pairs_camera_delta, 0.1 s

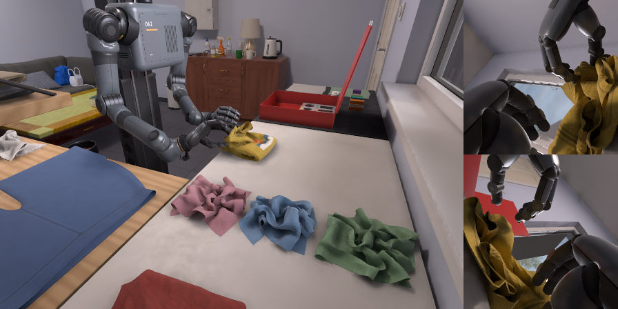R -23 -61 918, 94 25 -24, 30 -94 18, 29, tips 16 24 123, 26 70 124, 6 69 124, -15 70 121. L 16 -128 1039, 88 31 -36, 23 37 90, 29, tips 17 -24 123, 26 -69 125, 6 -69 124, -15 -69 121. Base. Camera 1199, 0 -88 -47

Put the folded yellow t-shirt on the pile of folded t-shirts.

R: position x=-15 y=-4 z=+2 rotation rx=+1.6 ry=-0.4 rz=+1.8 grip=+2 thumb thumb_x=+0 thumb_y=-1 thumb_z=+0 index index_x=+0 index_y=+2 index_z=+0 middle middle_x=+0 middle_y=+1 middle_z=+0 ring ring_x=+0 ring_y=+2 ring_z=+0 | L: position x=-10 y=-5 z=+6 rotation rx=+0.5 ry=-1.5 rz=+1.8 grip=+3 thumb thumb_x=+0 thumb_y=+1 thumb_z=+0 index index_x=+0 index_y=-2 index_z=+0 middle middle_x=+0 middle_y=-2 middle_z=+0 ring ring_x=+0 ring_y=-2 ring_z=+0 | base forward=+0 left=+0 turn_left=+0.0
